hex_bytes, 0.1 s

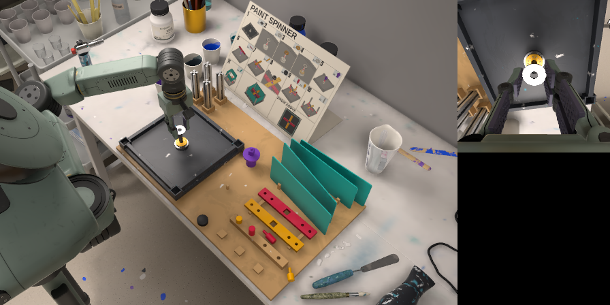R -154 1081 918, 0 100 0, -83 0 -55, 33. Camera 1195, -1 80 61, 100 1 0

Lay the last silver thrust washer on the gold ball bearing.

8087FF81D800800800CB4
